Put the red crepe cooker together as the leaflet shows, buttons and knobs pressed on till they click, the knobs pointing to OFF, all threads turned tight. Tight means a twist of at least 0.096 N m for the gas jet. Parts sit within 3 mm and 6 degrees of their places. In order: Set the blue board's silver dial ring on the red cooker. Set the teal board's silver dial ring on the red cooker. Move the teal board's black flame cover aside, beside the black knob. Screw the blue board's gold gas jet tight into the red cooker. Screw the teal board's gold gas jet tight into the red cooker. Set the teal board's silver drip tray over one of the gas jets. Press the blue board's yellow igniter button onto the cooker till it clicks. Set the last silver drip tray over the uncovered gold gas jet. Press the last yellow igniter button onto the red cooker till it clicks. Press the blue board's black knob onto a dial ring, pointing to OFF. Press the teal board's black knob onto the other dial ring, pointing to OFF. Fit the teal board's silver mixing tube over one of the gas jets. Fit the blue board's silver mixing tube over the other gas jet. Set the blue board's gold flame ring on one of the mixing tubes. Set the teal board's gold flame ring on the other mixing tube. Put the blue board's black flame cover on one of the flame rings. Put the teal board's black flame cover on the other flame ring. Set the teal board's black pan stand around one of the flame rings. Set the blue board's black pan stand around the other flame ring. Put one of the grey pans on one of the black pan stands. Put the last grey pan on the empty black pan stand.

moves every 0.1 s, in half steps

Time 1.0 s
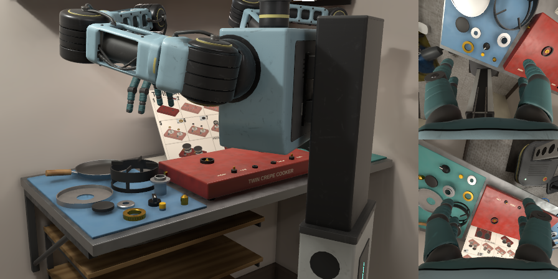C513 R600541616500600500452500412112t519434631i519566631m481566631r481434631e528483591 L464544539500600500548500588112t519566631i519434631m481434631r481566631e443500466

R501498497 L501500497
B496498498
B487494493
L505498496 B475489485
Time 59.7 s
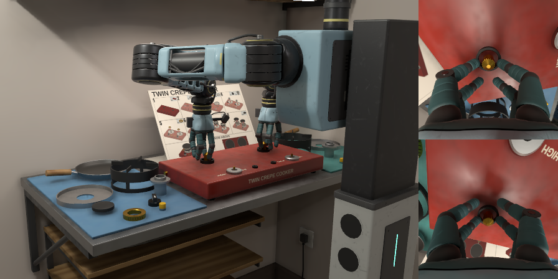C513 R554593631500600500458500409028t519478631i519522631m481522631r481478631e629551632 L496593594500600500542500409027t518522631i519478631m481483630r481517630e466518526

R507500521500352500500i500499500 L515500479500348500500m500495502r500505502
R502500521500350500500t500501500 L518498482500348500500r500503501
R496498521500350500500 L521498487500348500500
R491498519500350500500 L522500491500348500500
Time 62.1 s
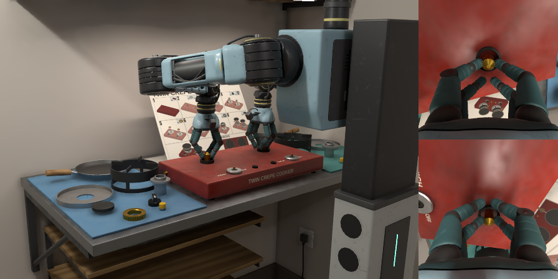C513 R547593630500600500424500565003t519490629i519509629m481517631r481485631e623533640 L499593600500600500403500477015t518516631i519484631m481491630r481510629e469525531

R492500508500572500500t500514493i500479488m500471485r500524487 L513500499500574500500t500480491i500525487m500523487r500477487
R492500512500608500500t500510495i500485491r500524487 L518498497502610499500t500482492m500517490r500483490e501488508
R492500518498632501500t500503499i500495498m500481492r500515493 L523498493500634500500t500482492i500526487m500517490r500483491
R496500521500644500500t500496502i500506502m500491497r500505498 L523498488500646500500
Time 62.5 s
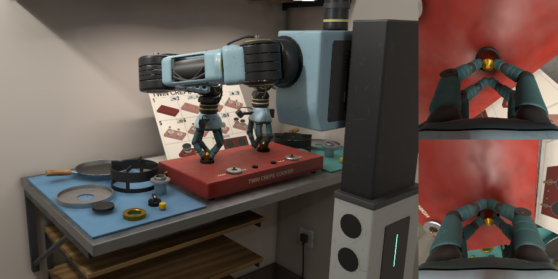C513 R545593632500600500473500596000t519493628i519505627m481515631r481485631e622535639 L502593600500600500407500536013t518514630i519485630m481495628r481506627e469524532

R502500521500648500500t500493502i500509503m500494498r500502499 L522500484500650500500
R506500519500650500500 L518500480500652500500
R512500519500650500500t500500499i500500499m500489496r500509497 L514498477500652500500
R516500517500650500500t500509496i500487494m500479491r500519492 L509498475500652500500
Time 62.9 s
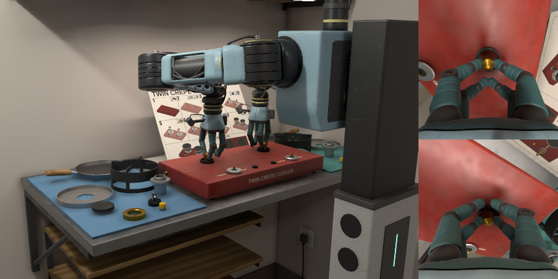C513 R546593636500600499555501584006t519488629i519510628m481515631r481484631e622537639 L505593598500600500467500594013t518514630i519485630m481495628r481506628e469523531

R521500513502650499500t500514493i500479489m500472485r500526486 L504498472500652500500e492486486
R521500509502652499500t500512495i500483491m500473486r500526487 L497500473500652500500
R523500503502652499500t500505498i500492496m500478489r500522490 L492500475500652500500
R525500498500650500500t500498501i500502501m500487495r500512496 L487500475500652500500
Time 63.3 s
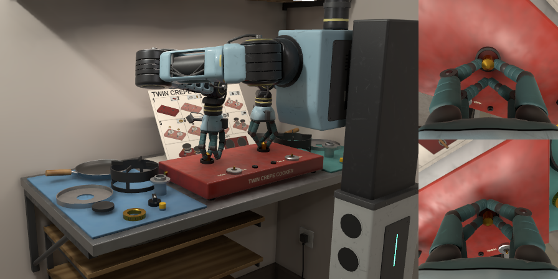C513 R549593638500600500599500514000t519493627i519504626m481514631r481484631e626539638 L504593594500600500550500587013t518514630i519484630m481495628r481506628e467521529

R524500494500650500500t500493503i500510504m500496499r500504499 L483498479500654500500
R524500490500650500500r500504499 L480498482500654500500
R522500484499650498500t500499501i500502501m500490497r500510497 L478500488500652500500
R518500482499650498500t500509496i500488494m500480491r500520491 L475500493500652500500e498490494
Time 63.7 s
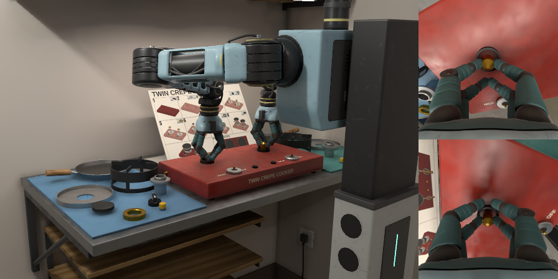C513 R553593637500600500576500434007t519488630i519511629m481514631r481483631e629542636 L501593591500600500598500518013t518514630i519485630m481495628r481506628e466520526

R515500479499650498500t500514493i500479489m500473486r500527487e507528486 L476500499500652500500e498488496
R510500476500650500500i500483490r500527486 L476500504500652500500e500490500
R505500476500650500500t500505498i500492496m500478489r500522490 L478498509500652500500e503494507
R500500474500650500500t500498501i500502501m500488495r500513495e491534484 L480500515500652500500e504494509
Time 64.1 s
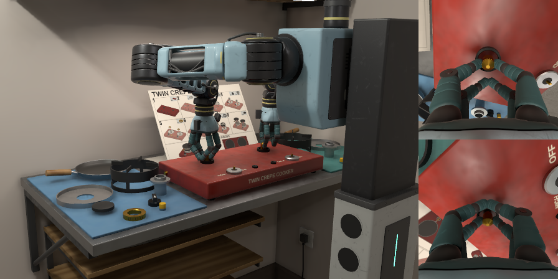C513 R555593633500600500501500400000t519493627i519504626m481514631r481484631e631546634 L497593592500600500578500437013t518514630i519485630m481495628r481506628e466518525

R496500476499652498500t500492503i500510504m500496499r500504499 L485500517500654500500
R493500477499652498500 L489500520500652500500
R490500480499636498500t500499500i500502500m500490496r500510496 L493498520500638500500
R489500485500612500500t500508497i500489495m500480491r500519492 L499498518500614500500t500483493i500525487m500516491r500484491
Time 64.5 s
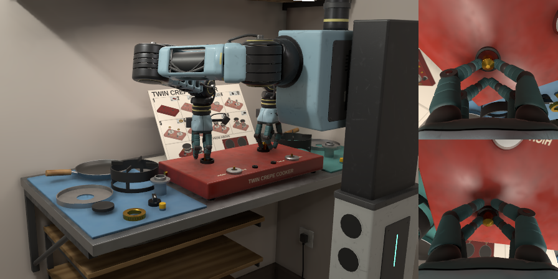C513 R553593630500600500428500431007t519487629i519511629m481515631r481484631e629552631 L495593595500600500506500400013t518514630i519485630m481495628r481506628e466517527

R492498490500578500500t500507497i500490495m500483492r500516493 L501498513500580500500t500492497i500513495m500508496r500492496
R496498495500544500500t500498501i500502501m500493497r500507498 Lt500501500i500499500m500499500r500501500
Rt500488503i500514504m500503499r500497500 L501496502t500502500i500497500m500498500r500502500
Rt500487503i500517505m500506500r500494501 Lt500504500i500495500m500496500r500504500
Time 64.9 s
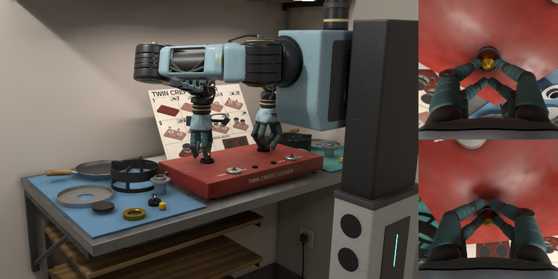C513 R552593629500600500412500452011t519485630i519512629m481517631r481483631e627554629 L496593597500600500480500402018t519517631i519482631m481493628r481508628e467517529

R501498497i500512503m500506500r500493501 Lt500505500i500494500m500490501r500509501
Rr500495501 Lt500506500i500496500m500489502r500510502
Rm500502500r500498500 Lt500502500i500499500m500490502r500510502
Lm500493502r500507502
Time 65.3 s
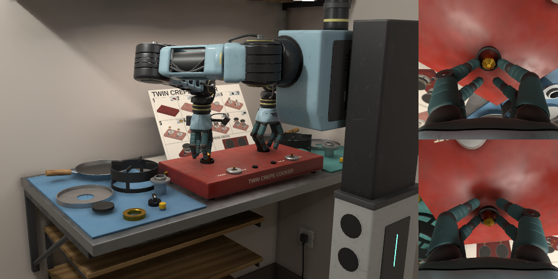C513 R552593629500600500412500452026t519478631i519521631m481522631r481478631e627554629 L496593597500600500480500402027t519522631i519478631m481483630r481518630e467517529

R501498497500494500500 L500500496500496500500
R504498500500474500500 L500500494500474500500m500497501r500503501
R508498503500446500500 L500500489500446500500
R510498509500408500500 L501500482500408500500
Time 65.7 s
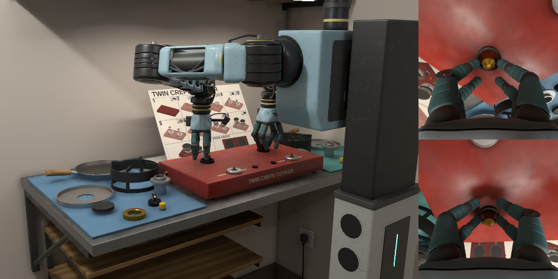C513 R553593630500600500422500437026t519478631i519521631m481522631r481478631e628553630 L495593596500600499498499400026t519521631i519479631m481479631r481521631e467517528

R512500512500380500500 L505500476501378502500e495498487
R511500517500362500500 L509500475501358502500e495496487
R508500520500354500500 L512500478500352500500
R505498522500350500500 L516498482500348500500
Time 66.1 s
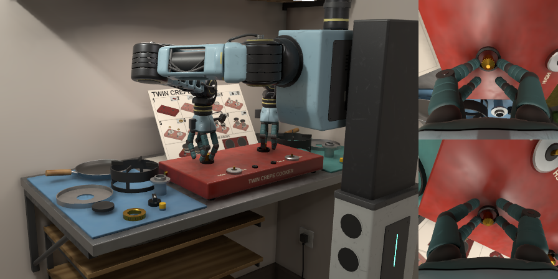C513 R555593633500600500488500401026t519478631i519521631m481522631r481478631e630548633 L497593593500600500569500428026t519521631i519479631m481479631r481521631e466517526

R498498522500350500500 L520498485500348500500
R493498520500350500500 L521500489500348500500
R488498518501350502500 L525500492500348500500
R485498515501350502500 L525500498500348500500
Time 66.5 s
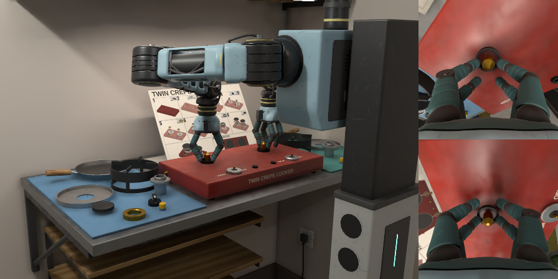C513 R553593637500600500567500425027t519478631i519521631m481522631r481478631e630544635 L500593591500600499600500505026t519521631i519479631m481479631r481521631e466519525

R483498511500350500500 L523498503500346500500e506506515
R480500508500350500500 L521500509500346500500
R477498503500348500500 L518500512501346502500
R478498498501348502500 L515500515501348502500
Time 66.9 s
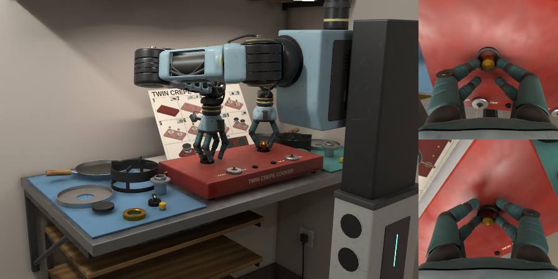C513 R550593638501600500600499501027t519478631i519521631m481522631r481478631e627541637 L504593593500600500560500580026t519521631i519479631m481479631r481521631e467520528

R477498492501350502500 L512498519500348500500
R479498487501350502500 L507498521500348500500
R480498484500350500500 L502500521500348500500e510510518
R485498480500350500500 L496500521501348502500e509508516
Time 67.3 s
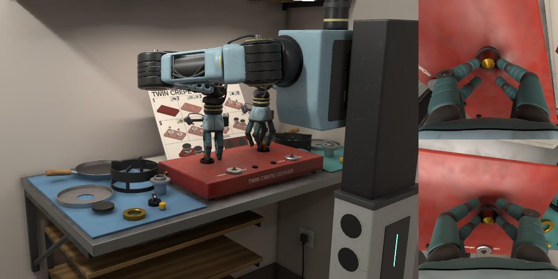C513 R546593636500600500565500576027t519478631i519521631m481522631r481478631e623538638 L505593597500600500479500598026t519521631i519479631m481479631r481521631e468522531

R488500477500350500500 L491500519501348502500e507508512
R494498474500350500500 L485500517500348500500e506510508
R499498472500350500500t500506500i500496500m500493500r500505500 L482500514500348500500t500496500i500506500m500505500r500496500e505510507
R505498474500350500500t500510500m500490500 L480498508500346500500i500509500e499504498
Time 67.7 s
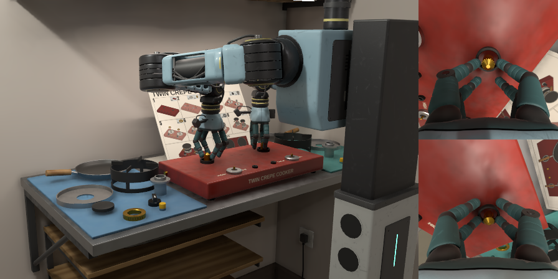C513 R545593633500600500485500599022t519481631i519520631m481519631r481480631e622536639 L502593600500600500412500547022t519520631i519481631m481481631r481520631e469523532

R508498477498356501500t500504500i500496500m500495500r500505500 L478498505501352502500t500496500i500504500r500496500e498504494
R509500481498376501500t500505500i500496500m500501500r500505500 L480498500501374502500t500496500i500499500m500505500r500496500
R508500484500404500500i500496500m500501499r500505500 L484500498501402502500t500496500m500505500r500496500
R506502489500440500500i500496500 L490500498500440500500t500501500r500496500
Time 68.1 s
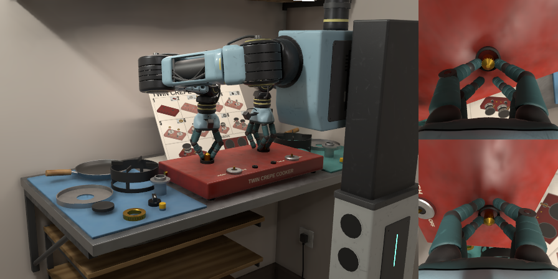C513 R547593630500600500427500568011t519487631i519515631m481519631r481485631e623534640 L499593600500600500402500481018t519516631i519482631m481486631r481515631e469524531

R502500495500476500500t500501499i500498499m500494498r500504498 L497502497502476499500t500499500i500502500m500501500r500499500
R498500501500516500500t500507496i500489495m500484494r500513494 L504502498500516500500t500491496i500514495m500511495r500489495
R496500506500552500500t500513493i500480490m500475489r500523488 L510500498500552500500t500483493i500525489m500521489r500479489
R492500512500590500500t500516492i500476487m500470485r500528485 L516500498500592500500t500480491i500529485m500526485r500474486
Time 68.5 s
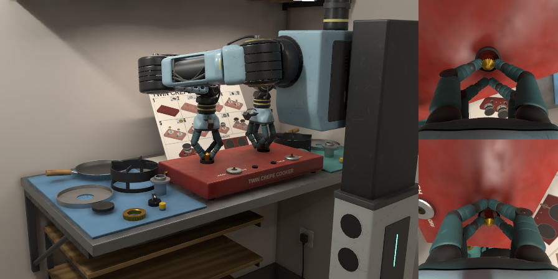C513 R546593630500600500434500575000t519494627i519505627m481516630r481486631e623534640 L500593600500600500400500491014t519515630i519484630m481495627r481506627e469524531

R492500516500620500500m500470485r500528485 L522498495500622500500m500519488r500481489
R495500519500640500500t500505498i500492496m500479491r500520491 L522498491500642500500i500529485m500519489
R500500522500648500500t500497501i500502500m500489496r500510496 L522498486500648500500
R505500522500650500500t500493503i500508503m500496499r500504499 L520498481500652500500
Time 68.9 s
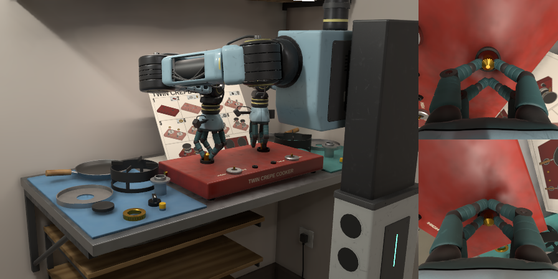C513 R545593634500600499504501600000t519493628i519507627m481516631r481485631e622536639 L503594600500600500423500564013t519514630i519485630m481496627r481506627e469524532

R509500522500652500500 L515498479500652500500e496486495
R514500518502652499500t500499500i500501500m500489496r500511496 L511498474500652500500
R518500516502652499500t500510495i500486493m500478490r500522490 L506498474500652500500
R520500511502650499500t500516492i500477487m500470485r500530484 L499500472500652500500
